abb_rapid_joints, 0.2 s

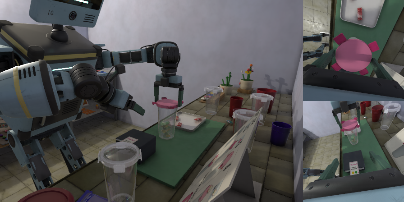R joints 111 45 -80 103 -62 50 -39, 521 -59 228, 5 81 -58, 100 -7 0, 94. L joints 126 40 -92 94 97 -92 -40, 541 209 187, 1 0 -100, 100 -7 1, 110. Torso joints 404. Base. Camera 898 -572 450, -47 83 -29, 87 50 2
T_ROB_R: MoveAbsJ [110.8,45.3,-79.8,102.8,-61.6,50.2,-38.8], vmax, fine, tool0;
T_ROB_R: g_MoveTo 94.3;
T_ROB_L: MoveAbsJ [125.6,39.6,-92.2,94.0,96.5,-92.4,-39.9], vmax, fine, tool0;
T_ROB_L: g_MoveTo 110.0;
Set_torso [404.2];
Set_base [0.0,0.0,0.0];

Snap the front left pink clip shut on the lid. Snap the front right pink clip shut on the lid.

T_ROB_R: MoveAbsJ [111.3,43.2,-80.3,102.3,-62.8,49.3,-37.1], vmax, fine, tool0;
T_ROB_L: MoveAbsJ [128.0,39.4,-93.0,93.2,98.4,-93.2,-40.4], vmax, fine, tool0;
Set_base [-0.1,-0.1,0.0];
